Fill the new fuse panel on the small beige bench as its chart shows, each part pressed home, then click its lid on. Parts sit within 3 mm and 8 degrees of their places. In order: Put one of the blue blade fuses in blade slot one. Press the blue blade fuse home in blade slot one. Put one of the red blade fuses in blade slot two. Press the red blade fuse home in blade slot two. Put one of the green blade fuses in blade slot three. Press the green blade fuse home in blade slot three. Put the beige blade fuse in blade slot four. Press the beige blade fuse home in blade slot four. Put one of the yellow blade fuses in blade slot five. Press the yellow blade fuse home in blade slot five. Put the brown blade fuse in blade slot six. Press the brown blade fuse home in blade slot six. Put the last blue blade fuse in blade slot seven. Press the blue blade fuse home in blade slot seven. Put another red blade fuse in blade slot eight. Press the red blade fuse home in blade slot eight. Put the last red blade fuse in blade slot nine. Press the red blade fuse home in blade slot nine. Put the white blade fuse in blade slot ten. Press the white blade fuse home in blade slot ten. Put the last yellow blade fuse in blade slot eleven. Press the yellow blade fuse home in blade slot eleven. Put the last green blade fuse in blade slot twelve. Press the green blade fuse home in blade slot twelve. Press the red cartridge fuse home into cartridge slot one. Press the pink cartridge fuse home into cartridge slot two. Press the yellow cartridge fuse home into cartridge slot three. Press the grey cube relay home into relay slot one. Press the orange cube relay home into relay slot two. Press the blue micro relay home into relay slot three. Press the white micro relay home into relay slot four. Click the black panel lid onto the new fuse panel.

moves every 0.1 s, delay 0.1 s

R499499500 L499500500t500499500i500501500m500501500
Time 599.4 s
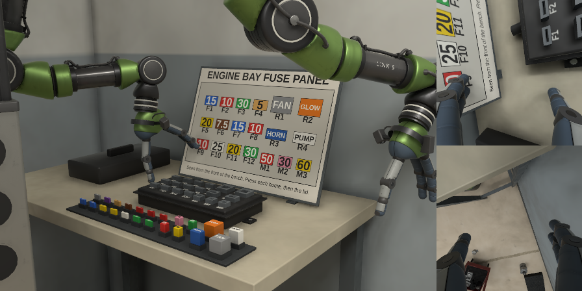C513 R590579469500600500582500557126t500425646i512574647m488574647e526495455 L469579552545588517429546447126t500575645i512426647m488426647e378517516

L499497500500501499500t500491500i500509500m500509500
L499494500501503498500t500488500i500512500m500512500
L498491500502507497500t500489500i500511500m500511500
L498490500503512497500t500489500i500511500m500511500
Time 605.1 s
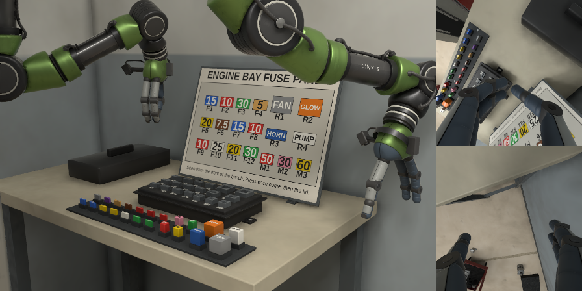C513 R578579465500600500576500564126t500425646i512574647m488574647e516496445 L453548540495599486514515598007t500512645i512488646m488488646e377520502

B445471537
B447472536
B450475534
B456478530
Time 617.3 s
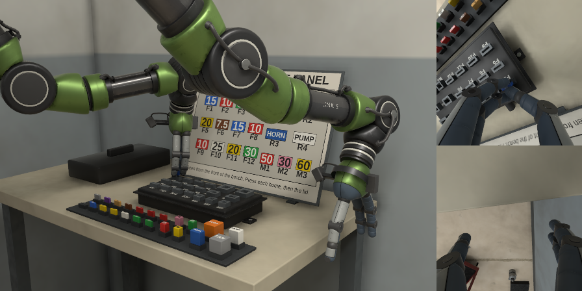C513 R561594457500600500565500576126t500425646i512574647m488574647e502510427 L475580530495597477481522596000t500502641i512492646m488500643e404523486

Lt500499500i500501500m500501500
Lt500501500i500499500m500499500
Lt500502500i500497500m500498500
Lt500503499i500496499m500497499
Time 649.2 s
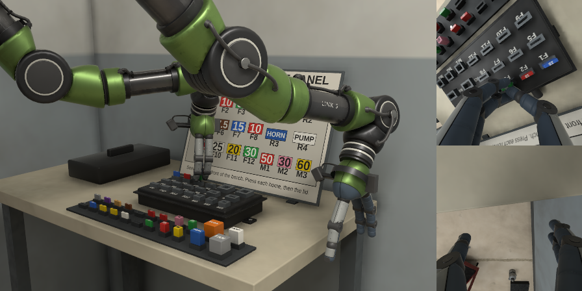C513 R560594457500600500565500576126t500425646i512574647m488574647e502510427 L489579519496597477478522595000t500503642i512493646m488500643e414518484

L498509499t500479487i500523488
L497509499
L497510499
hold
L498509498
L498505498
L498501499
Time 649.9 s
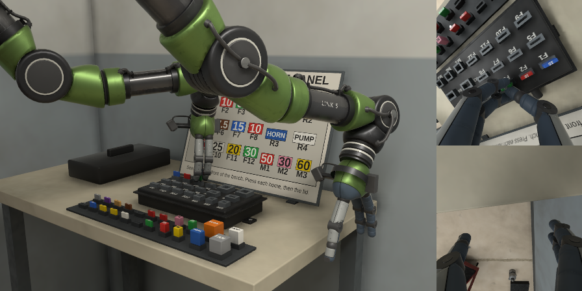C513 R560594457500600500565500576126t500425646i512574647m488574647e502510427 L489580519496597476478522595000t500502642i512493646m488500643e415518484

L498500499
hold
hold
hold
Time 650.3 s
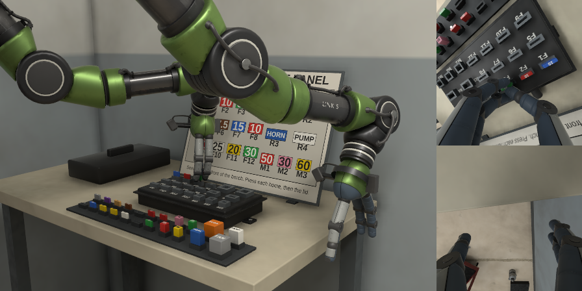C513 R561594457500600500565500576126t500425646i512574647m488574647e502510427 L489579519495597476478522595000t500502642i512492647m488500643e414518484

Lt500489494i500512494m500507496
L499501499t500499500i500501500m500501500
Lt500501500i500499500m500499500
Lt500503500i500498500m500498500
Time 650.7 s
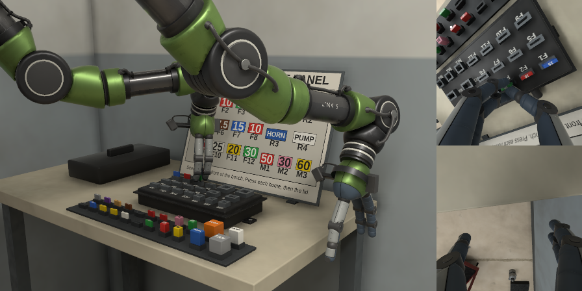C513 R560594457500600500565500576126t500425646i512574647m488574647e502510427 L489579519496597477478522595000t500503642i512491647m488498644e414518484

Lt500503499i500497499m500497499
Lt500503500i500497500
Lt500502500i500497499m500497500
hold
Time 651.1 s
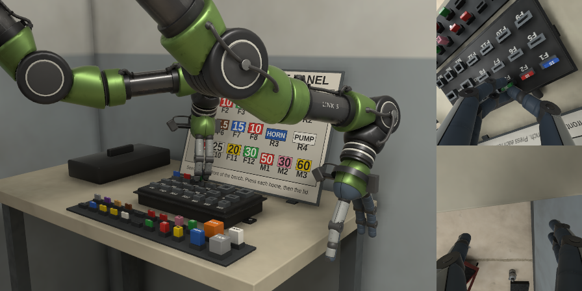C513 R561594457500600500565500576126t500425646i512574647m488574647e502510427 L489580519495597477478522595000t500505641i512487647m488496643e414518484

L498498500
L498494500t500502501
L498491500501503499500
L499490499502507499500
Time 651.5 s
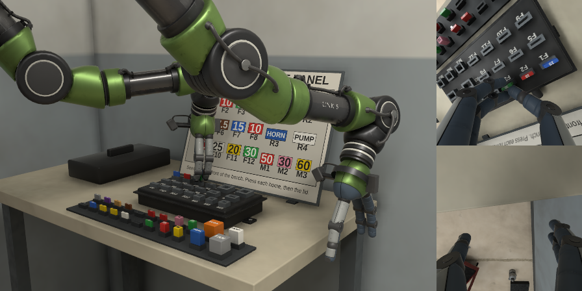C513 R561594457500600500565500576126t500425646i512574647m488574647e502510427 L489578519496597477479522595000t500507642i512486646m488494643e414518484

L498492499503512498500m500499500
L498494498503516497500t500503502m500496502
L497496499504518497500t500505502m500494502
L498496498504519497500t500506503m500494503
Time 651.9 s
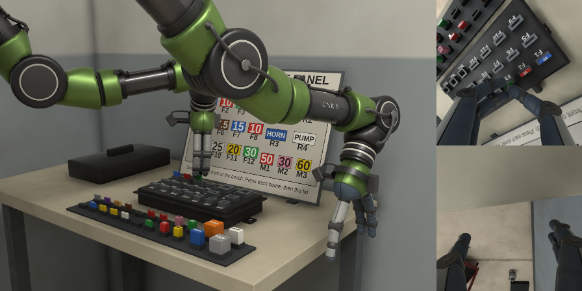C513 R561594457500600500565500576126t500425646i512574647m488574647e502510427 L488576519495598480492519598002t500509643i512486646m488493644e412520482

L498497498505520497500
L498497498505521496500t500503501m500497501
L497497498505522496500
L497497498505522496500
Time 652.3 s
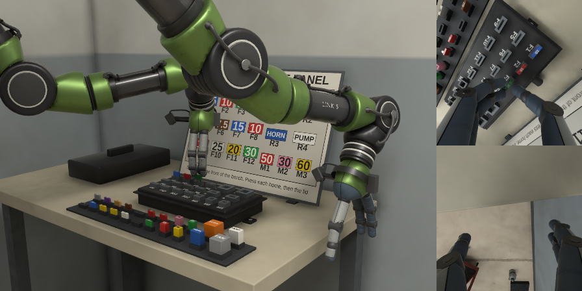C513 R561594457500600500565500576126t500425646i512574647m488574647e502510427 L488575518495599488519513597010t500514645i512486646m488487646e406524479

L497497498505522496500
L497497499505521496500
L498497499504520496500
L498498499504519496500
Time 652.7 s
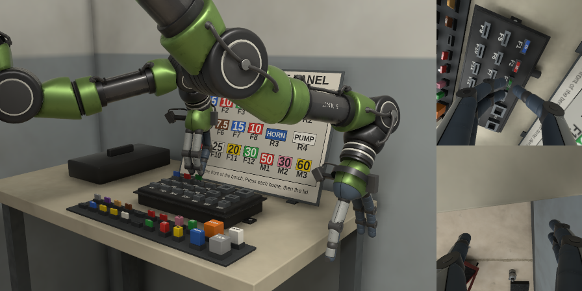C513 R561594457500600500565500576126t500425646i512574647m488574647e502510427 L488575518496600494541507591011t500514645i512486646m488487646e402526477

L498498499504518496500
L497498498504517497500
L497497498503513498500
L498498499502508498500
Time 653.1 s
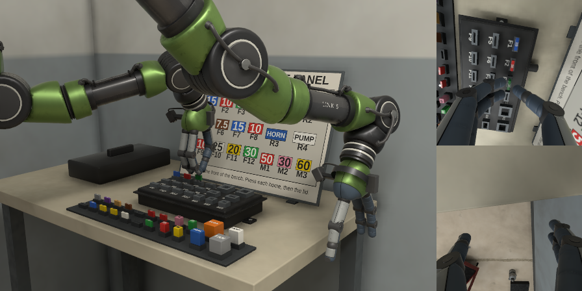C513 R561594457500600500565500576126t500425646i512574647m488574647e502510427 L488574518499600500560501580011t500514645i512486646m488487646e396529476

hold
hold
hold
hold
L498500499t500496500i500504500m500504500
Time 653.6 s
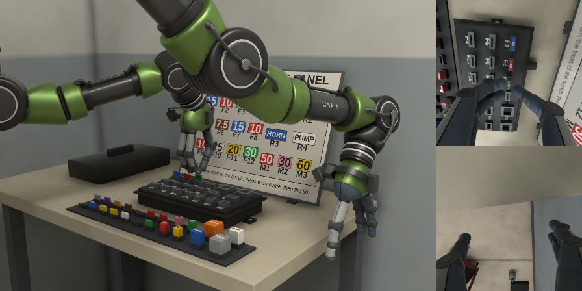C513 R561594457500600500565500576126t500425646i512574647m488574647e502510427 L488574518500600501563499578011t500514645i512486646m488487646e395529475

L497501499
L497502499t500495500
L498504499t500495500i500504500m500504500
L499504499t500495500i500504500m500504500
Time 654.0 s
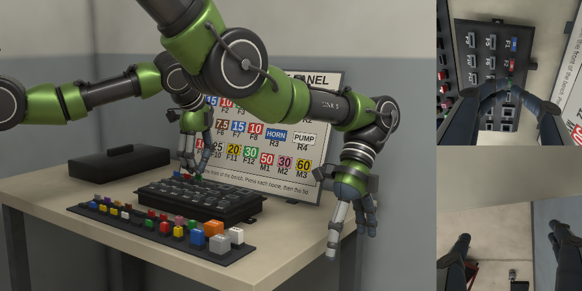C513 R561594457500600500565500576126t500425646i512574647m488574647e502510427 L487575517500600501563499578002t500509645i512490646m488491646e395529475

L499504500t500496500i500504500m500504500
L499503500i500504500m500504500
L498504500t500495497i500504498m500504498
L498504500t500492496i500506497m500506497
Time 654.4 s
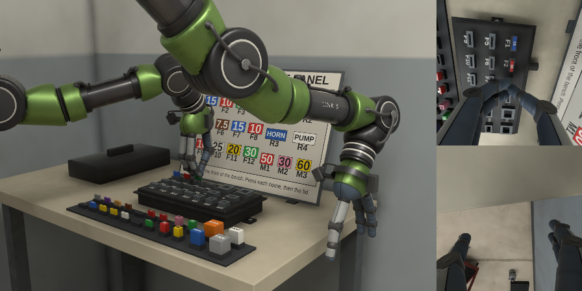C513 R561594457500600500565500576126t500425646i512574647m488574647e502510427 L487576517501600501563499578000t500505645i512494646m488494646e395529475

L498506500t500492496m500506497
L497507500t500492497i500506498m500506498
L497508500t500492497i500506498m500507498
Li500507497m500507497
